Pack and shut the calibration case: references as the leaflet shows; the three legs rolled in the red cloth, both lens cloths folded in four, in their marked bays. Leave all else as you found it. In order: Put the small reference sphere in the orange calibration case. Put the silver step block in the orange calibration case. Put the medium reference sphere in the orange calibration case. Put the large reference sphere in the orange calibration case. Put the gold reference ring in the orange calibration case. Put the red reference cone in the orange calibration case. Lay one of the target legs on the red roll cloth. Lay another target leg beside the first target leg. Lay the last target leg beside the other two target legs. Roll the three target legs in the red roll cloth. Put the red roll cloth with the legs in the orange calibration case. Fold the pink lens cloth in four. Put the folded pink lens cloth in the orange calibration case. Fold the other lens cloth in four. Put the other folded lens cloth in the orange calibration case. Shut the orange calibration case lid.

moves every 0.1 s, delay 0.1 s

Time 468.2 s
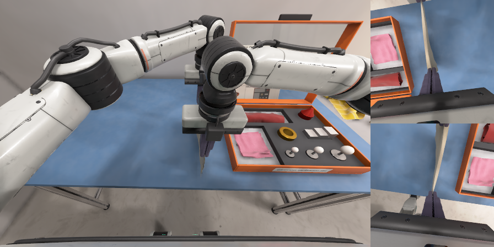C547 R515587299500600500600500499002e590529299 L516587350500600500400500502002e459527301 E500548

hold
hold
hold
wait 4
R498503500 L498503501
R495506500 L495506501
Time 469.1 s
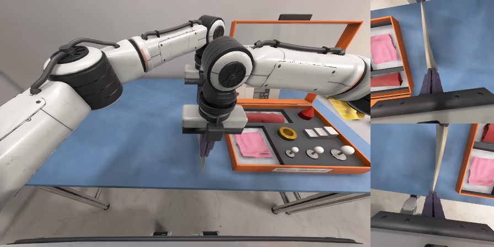C547 R515587299500600500600500499002e590529299 L516587350500600500400500502002e459527301 E500548

R491508500 L491508500
R488509500500500499500 L488509500500500499500
R486510500 L485510500500500498500
R483509500500500498500 L483509501
R481506500 L482506501500500498500
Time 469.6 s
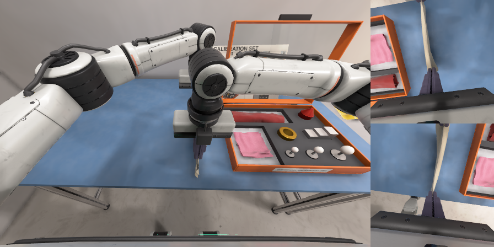C547 R510591299501600500600499499002e584531301 L511591350501600500400501502002e451529303 E500548

R481503500500500498500 L481503500499500497500e475499502
R481504500500500498500 L481503500e476499500
R482505500500500498500 L482505500500500498500
R483507500500500498500 L483508500500500498500
R483510500 L483510501500500498500
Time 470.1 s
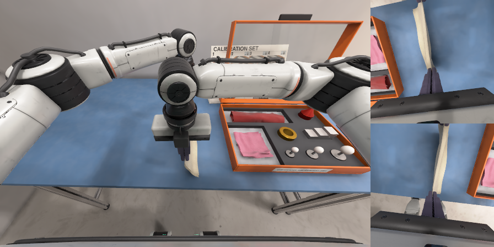C547 R500594299506600500600494499002e571531304 L501594350505600500400505502002e438531304 E500548

R483511500500500498500e479500501 L483511501500500498500
R484511500500500498500 L484512500500500498500
R484511500500500498500 L485512500500500497500
R485513501500500498500 L485512501500500497500
R486514500500500498500 L486514500500500498500e483505496
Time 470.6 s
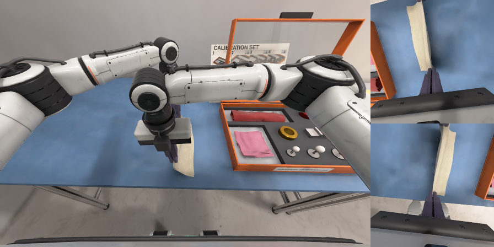C547 R491598299510600500599490498002e559531305 L492599350510600500401510502002e427534303 E500548

R487514500500500498500 L487515500500500498500
R488515500501500498500 L487515500500500498500
R488516500500500498500 L487516501499500497500
R487515500500500498500 L488515501500500497500
R488515500500500498500 L489515500500500498500
